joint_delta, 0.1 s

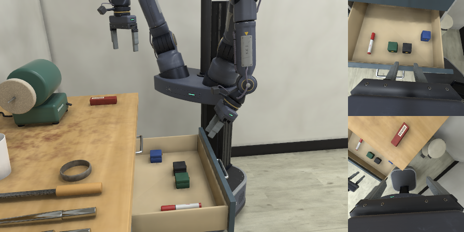R joints -32 23 -4 86 -16 80 32, 438 -79 477, 0 0 -100, 0 -100 0, 110. L joints 14 38 -33 126 -94 -38 14, 374 292 179, 40 -41 -82, -71 -70 0, 40. Torso joints 504. Camera 1185 796 647, -70 -59 -39, -63 77 -3

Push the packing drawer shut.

R500500500500500500500500 L558505462442407440539500
